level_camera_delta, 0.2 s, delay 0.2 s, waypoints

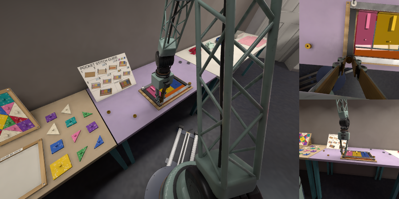R 81 627 564, 0 100 -1, 82 0 57, 25. Base. Head -13 48. Camera 705, 0 74 67, 100 0 0

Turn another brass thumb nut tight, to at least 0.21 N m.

R499500501501575500491 B500500500 E502501
